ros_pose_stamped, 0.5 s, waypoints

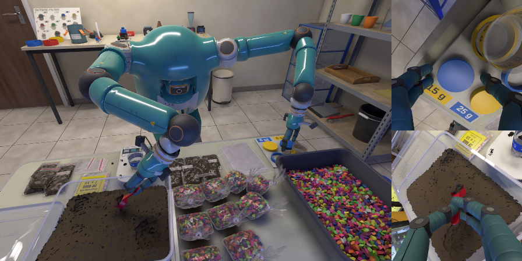R 621 -209 138, -13 -59 -79, -66 65 -37, 0, tips 0 -4 144, 12 0 144, -12 4 145. L 425 425 25, 0 0 -100, 59 -80 0, 78, tips 0 48 146, 12 -47 147, -12 -47 147. Base. Camera 1019 -131 576, -80 19 -56, 24 97 -1
right_pose: {position: {x: 0.6212, y: -0.2090, z: 0.1378}, orientation: {x: 0.321, y: -0.891, z: 0.272, w: 0.171}}
right_gripper: {position: 0.0000}
right_thumb: {thumb_x: 0.0000, thumb_y: -0.0044, thumb_z: 0.1439}
right_index: {index_x: 0.0115, index_y: -0.0004, index_z: 0.1440}
right_middle: {middle_x: -0.0115, middle_y: 0.0041, middle_z: 0.1455}
left_pose: {position: {x: 0.4252, y: 0.4251, z: 0.0250}, orientation: {x: 0.950, y: 0.313, z: 0.002, w: 0.002}}
left_gripper: {position: 0.0775}
left_thumb: {thumb_x: 0.0000, thumb_y: 0.0478, thumb_z: 0.1458}
left_index: {index_x: 0.0115, index_y: -0.0470, index_z: 0.1468}
left_middle: {middle_x: -0.0115, middle_y: -0.0467, middle_z: 0.1467}
base: {forward: 0.0000, left: 0.0000, turn_left: 0.000}

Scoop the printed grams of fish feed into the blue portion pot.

right_pose: {position: {x: 0.6080, y: -0.2269, z: 0.1167}, orientation: {x: 0.261, y: -0.909, z: 0.280, w: 0.168}}
right_thumb: {thumb_x: 0.0000, thumb_y: 0.0139, thumb_z: 0.1336}
right_index: {index_x: 0.0115, index_y: -0.0130, index_z: 0.1366}
right_middle: {middle_x: -0.0115, middle_y: -0.0175, middle_z: 0.1327}
left_pose: {position: {x: 0.4253, y: 0.4250, z: 0.0253}, orientation: {x: 0.950, y: 0.312, z: 0.002, w: 0.002}}
left_gripper: {position: 0.0780}
left_thumb: {thumb_x: 0.0000, thumb_y: 0.0480, thumb_z: 0.1458}
left_index: {index_x: 0.0115, index_y: -0.0473, index_z: 0.1468}
left_middle: {middle_x: -0.0115, middle_y: -0.0468, middle_z: 0.1467}
base: {forward: -0.0001, left: 0.0000, turn_left: 0.000}
